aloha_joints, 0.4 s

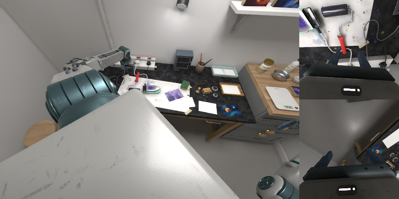R joints 47 0 67 0 -114 0, 724 -239 305, 0 0 -100, 0 100 0, 110. L joints -4 63 68 61 -63 15, 435 778 161, 18 16 -97, -56 83 3, 55. Torso joints 931. Camera 98 59 849, 34 44 -83, 79 -61 0
[-0.075, 1.094, 1.178, 1.057, -1.098, 0.265, 0.50, 0.823, 0.002, 1.166, 0.001, -1.989, -0.002, 1.00, 0.931]

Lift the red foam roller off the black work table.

[0.070, 0.896, 1.081, 0.791, -1.047, 0.438, 0.50, 0.822, 0.001, 1.169, 0.000, -1.990, -0.001, 1.00, 0.931]
